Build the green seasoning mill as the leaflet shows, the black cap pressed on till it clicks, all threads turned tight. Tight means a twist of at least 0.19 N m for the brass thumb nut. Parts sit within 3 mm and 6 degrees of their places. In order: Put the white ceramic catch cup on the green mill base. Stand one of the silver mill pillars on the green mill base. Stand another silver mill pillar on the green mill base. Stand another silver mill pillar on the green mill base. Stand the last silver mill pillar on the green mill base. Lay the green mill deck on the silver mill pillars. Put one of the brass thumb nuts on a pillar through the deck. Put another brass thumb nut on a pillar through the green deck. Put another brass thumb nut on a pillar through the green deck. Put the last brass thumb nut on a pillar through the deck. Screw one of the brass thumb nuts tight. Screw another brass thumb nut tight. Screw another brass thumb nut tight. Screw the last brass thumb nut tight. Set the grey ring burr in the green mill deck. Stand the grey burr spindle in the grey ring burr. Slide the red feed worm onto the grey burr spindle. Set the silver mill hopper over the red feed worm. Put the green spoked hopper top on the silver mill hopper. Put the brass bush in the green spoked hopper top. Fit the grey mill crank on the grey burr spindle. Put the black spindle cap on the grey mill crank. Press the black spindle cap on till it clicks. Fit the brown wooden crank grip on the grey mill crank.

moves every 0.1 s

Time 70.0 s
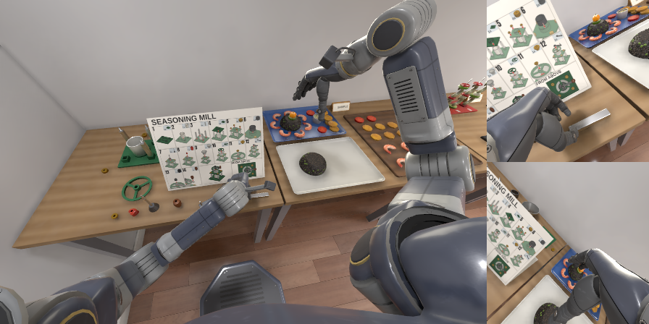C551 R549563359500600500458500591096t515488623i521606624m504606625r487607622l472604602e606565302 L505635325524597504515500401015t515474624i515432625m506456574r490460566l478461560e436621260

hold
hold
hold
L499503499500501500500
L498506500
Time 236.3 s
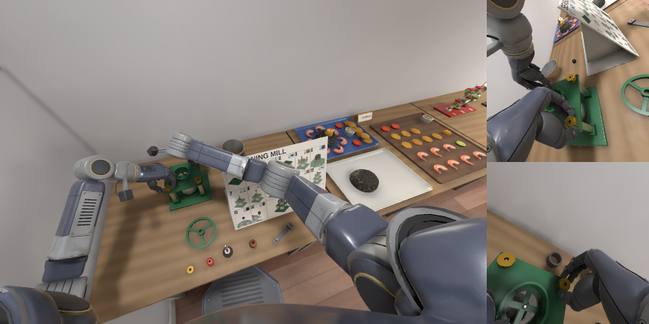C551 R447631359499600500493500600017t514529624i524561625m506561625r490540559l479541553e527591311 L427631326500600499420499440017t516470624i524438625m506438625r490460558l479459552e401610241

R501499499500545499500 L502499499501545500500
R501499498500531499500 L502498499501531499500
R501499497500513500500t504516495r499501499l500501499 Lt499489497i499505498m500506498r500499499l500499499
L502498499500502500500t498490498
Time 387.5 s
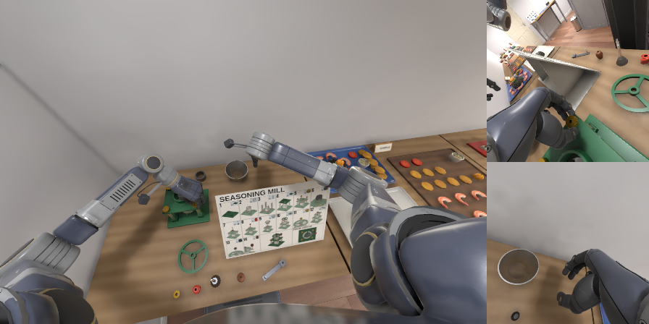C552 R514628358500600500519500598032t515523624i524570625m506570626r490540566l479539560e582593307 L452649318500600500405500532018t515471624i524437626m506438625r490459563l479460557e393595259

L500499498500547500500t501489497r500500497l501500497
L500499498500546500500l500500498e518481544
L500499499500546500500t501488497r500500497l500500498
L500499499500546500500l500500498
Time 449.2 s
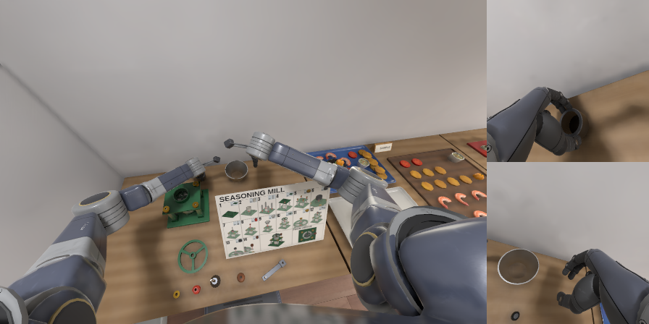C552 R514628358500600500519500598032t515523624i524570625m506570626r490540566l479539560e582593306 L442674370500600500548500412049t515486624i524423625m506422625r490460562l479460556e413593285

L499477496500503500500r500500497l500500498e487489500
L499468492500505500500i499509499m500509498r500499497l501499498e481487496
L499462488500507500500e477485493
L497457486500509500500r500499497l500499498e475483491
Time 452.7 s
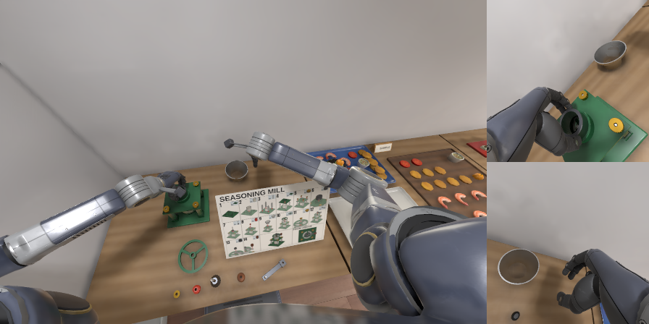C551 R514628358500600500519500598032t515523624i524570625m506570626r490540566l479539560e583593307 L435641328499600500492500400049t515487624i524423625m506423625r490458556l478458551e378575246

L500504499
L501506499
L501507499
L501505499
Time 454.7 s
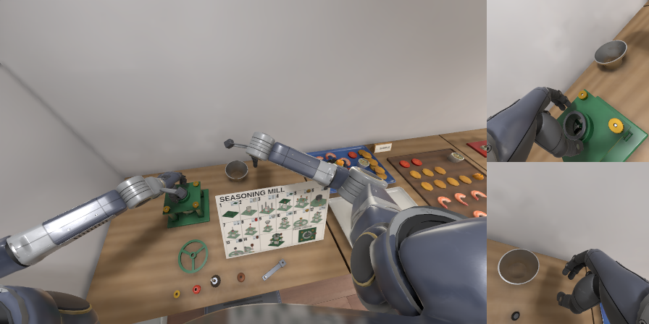C551 R514628358500600500519500598032t515523624i524570625m506570626r490540566l479539560e582593307 L435641328499600501492501400066t515494624i524413626m506412625r490459562l479460555e378576246

L501490499l500500502
L501493499r500500502l500500502
Lr500500502
hold
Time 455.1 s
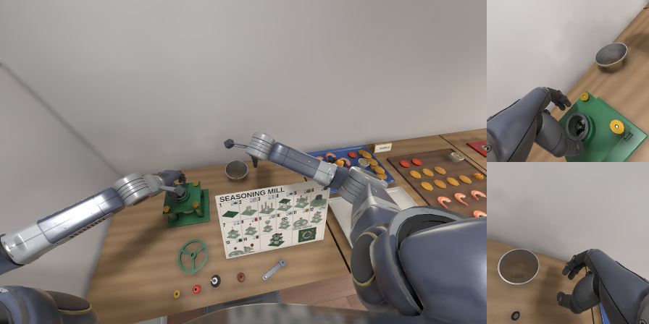C551 R514628358500600500519500598032t515523624i524570625m506570626r490540566l479539560e582593307 L435639328499600501492501400066t515494624i524413626m506412625r490460565l478460557e378574247

Ll500500502
hold
L500499498
R501494499e499496501 L500494498l501501501e499493502
R501486499e499488501 L501486499e499485502
R500479499e499481501 L501479499e500480502
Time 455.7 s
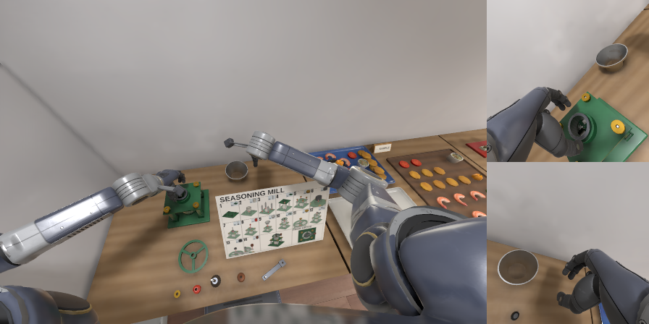C552 R514627358500600500519500598032t515523624i524570625m506570626r490540566l479539560e583592307 L435638328499600501493500400066t515494624i524413626m506412625r490460566l479461560e377572247

R500475499e499478501 L501475499e500477501
R501475498e499477501 L501475499e500477501
R501479499e500478500 L501479499e500479501
R501486499e500482499 L501486499e501484501
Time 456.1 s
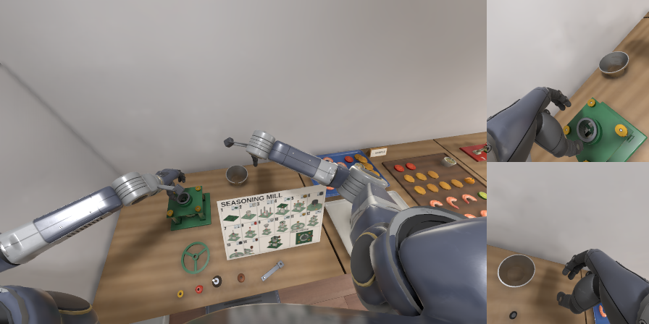C551 R514627358500600500519500598032t515523624i524570625m506570626r490540566l479539560e582593307 L435637328499600501492501400066t515494624i524413626m506412625r490460566l479461560e377573247

hold
hold
L500500499
hold
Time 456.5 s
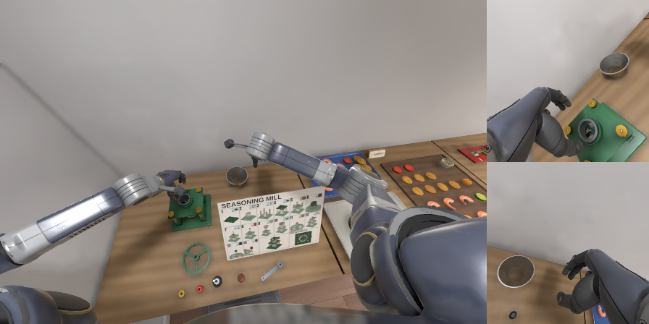C551 R514628358500600500519500598032t515523624i524570625m506570626r490540566l479539560e582593307 L435639328499600500492500400066t515494624i524413626m506412625r490460566l479461560e378574247

hold
B499499502
B496497511
B490493526
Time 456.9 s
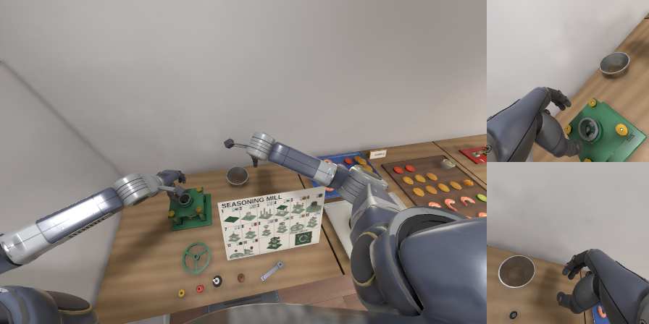C552 R514628358500600500519500598032t515523624i524570625m506570626r490540566l479539560e583593306 L435639328499600500492500400066t515494624i524413626m506412625r490460566l479461560e378574246

R501499498 B484489542
B479486554
B476483563
B475482568
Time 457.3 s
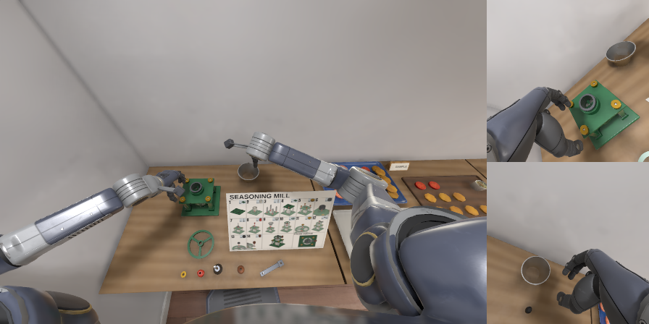C552 R514628357500600500519500598032t515523624i524570625m506570626r490540566l479539560e583593306 L435639327499600501493501400066t515494624i524413626m506412625r490460566l479461560e378573246

B475482569
B476483564
B479485556
B483488544
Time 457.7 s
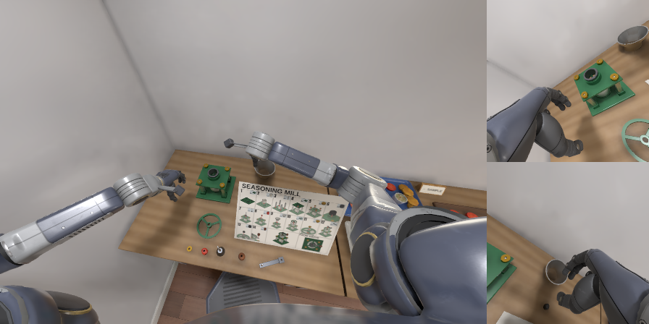C551 R514628358500600500519500598032t515523624i524570625m506570626r490540566l479539560e582593308 L435639328499600501493501400066t515494624i524413626m506412625r490460566l479461560e378574247

B489492530
B495497514
hold
hold
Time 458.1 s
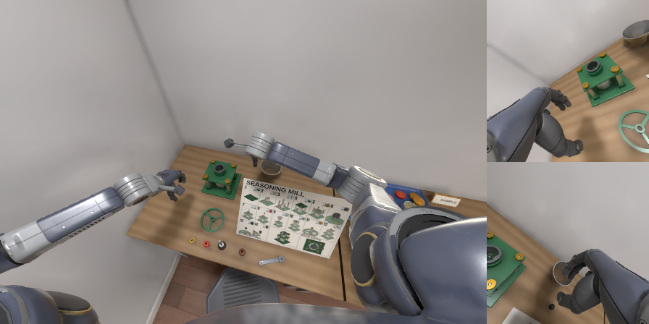C551 R513628359500600500519500598032t515523624i524570625m506570626r490540566l479539560e582593308 L435639329499600501492501400066t515494624i524413626m506412625r490460566l479461560e377574248

hold
hold
hold
hold
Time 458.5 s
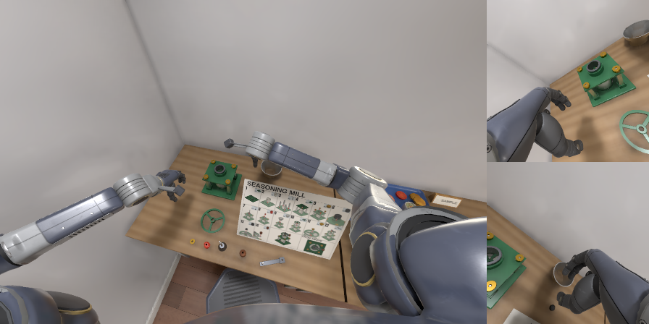C552 R514628358500600500519500598032t515523624i524570625m506570626r490540566l479539560e583593307 L435639328499600501492501400066t515494624i524413626m506412625r490460566l479461560e378574246

hold
hold
hold
hold
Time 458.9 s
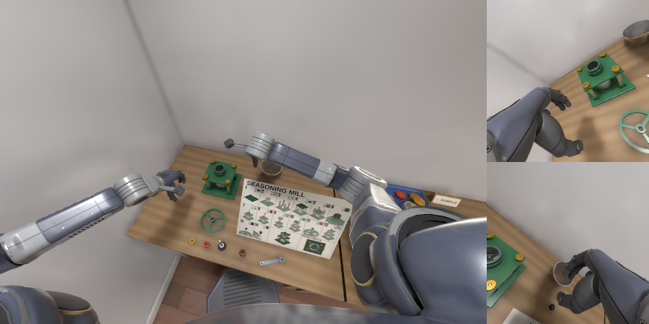C551 R514628358500600500519500598032t515523624i524570625m506570626r490540566l479539560e582593307 L435639328499600501493500400066t515494624i524413626m506412625r490460566l479461560e378574247

Lt500501500i500498500m500504499
Lt499506501i497492501m499520492
Lt500513500i494486500m499536476
Lt500516499i493485498m500537459
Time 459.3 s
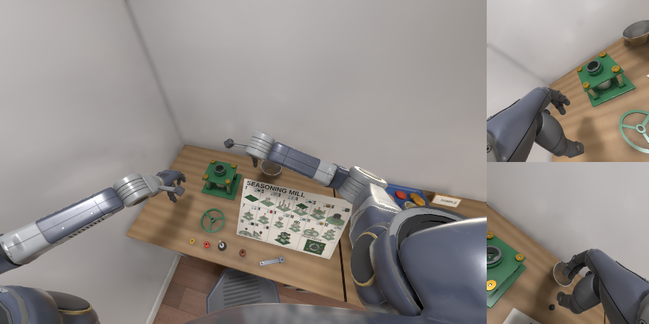C551 R514628358500600500519500598032t515523624i524570625m506570626r490540566l479539560e582593307 L435639328499600501492501400067t515500625i521404626m506433616r490460566l479461560e378574247

Lt500512498i494490497m500524459
Li498495498m500509477
Li498496499m501503493
Lm500501496
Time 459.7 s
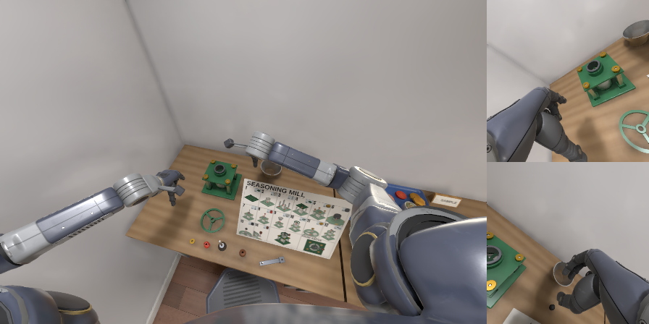C551 R514628358500600500519500598032t515523624i524570625m506570626r490540566l479539560e582593307 L435639328499600501493500400070t515512623i516397625m506456579r490460566l479461560e378574247

L501499498t500498501i499503501
R504499499 L504498496500503500500t501490501i500513501
R507499500 L507496492500507500500t500489501i500517501
R513498501 L514491485500514500500t500487501i500512500
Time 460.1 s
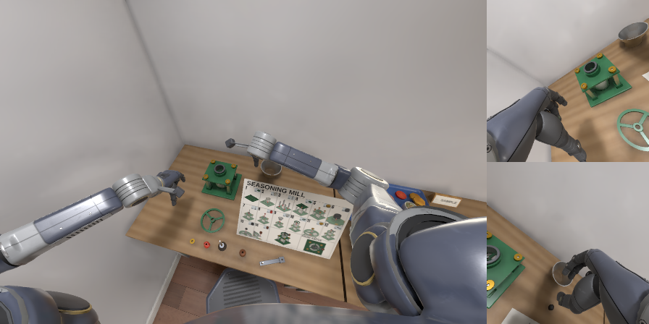C551 R515628358500600500519500598032t515523624i524570625m506570626r490540566l479539560e584593306 L437638326499600501488500401058t515506624i515408626m506457575r490460566l479461560e377572246

R519497501 L521487479500521500500i500511500
R526495502 L526486474500526500500i500513500
R530495503e520496487 L530487470500530500500t500497498i500512500e496460510
R529495504e519495488 L532491469500531500500t500493499i500512500e500458517
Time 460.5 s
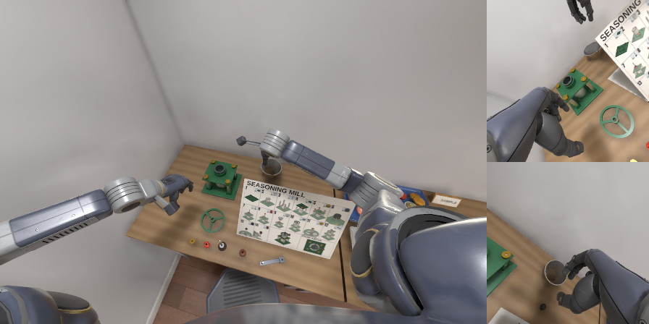C551 R524626360500600500519500598032t515523624i524570625m506570626r490540566l479539560e591593301 L446633318499600501457500410043t515496625i515420625m506457575r490460566l479461560e375559247

R525496503e515497489 L533494469500531500500t500490500i500510500e504461522
R518497502 L532499469499531500500t500489500i500505500e509467528
R511498501 L530504470499531500500t500489500i500505500
R505499500 L527512474500531499500t500490500
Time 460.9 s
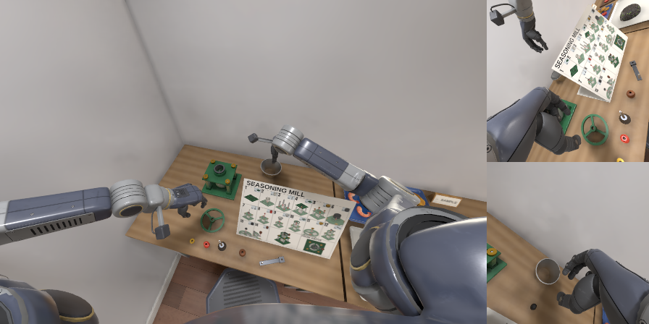C551 R533625361500600500519500598032t515523624i524570625m506570626r490540566l479539560e596592298 L461632303499600500417500444025t515484625i515430626m506457574r490460566l479461560e377544258

R502499500 L523521478500530499500i500501500
L518530481500530500500t500497500i500506499m500499499r500500499l500500499
L516537483500531500500i500501500m500499500r499500500l500499500
L516540483499532500500t500497499i500503499
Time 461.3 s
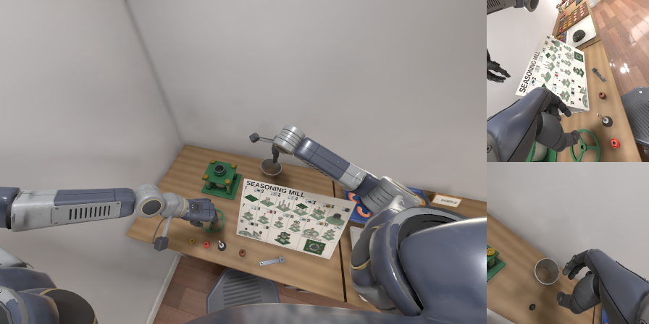C552 R534625362500600500519500598032t515523624i524570625m506570626r490540566l479539560e596592297 L470644295500600500401500487017t515478625i516435625m506456574r490460566l479461559e382552270

L516540483500533500500t501490498i501507498m500500499r500500499l500500499
L515537485500530500500t500499500i499500500m501500500r501500500l500501500e519542516
L513533487500526500500t500495499i500504499m500500499r500500499l500500499e521533516
L510525490500520500500t499502501i499494501m500500501r500500501l500500501e518523513
